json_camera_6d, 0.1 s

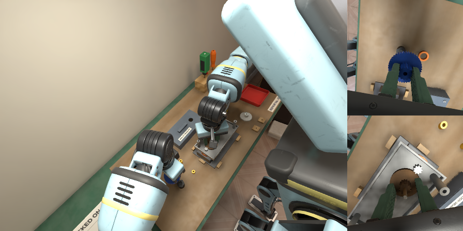R 157 108 657, 17 61 77, -97 22 5, 35. L -8 198 538, 17 60 78, -73 -45 51, 21. Base. Camera 706, -17 -61 -78
{"right": {"position": [0.157, 0.108, 0.657], "rotation": [0.140, 0.761, -0.634, -0.975, 0.218, 0.045], "gripper": 0.035}, "left": {"position": [-0.008, 0.198, 0.538], "rotation": [-0.659, 0.655, -0.369, -0.734, -0.452, 0.507], "gripper": 0.021}, "base": [0.000, 0.000, 0.000]}

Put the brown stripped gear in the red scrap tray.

{"right": {"position": [0.157, 0.108, 0.657], "rotation": [0.140, 0.761, -0.634, -0.975, 0.217, 0.046], "gripper": 0.000}, "left": {"position": [-0.008, 0.197, 0.538], "rotation": [-0.658, 0.656, -0.369, -0.734, -0.451, 0.508], "gripper": 0.000}, "base": [0.000, 0.000, 0.000]}
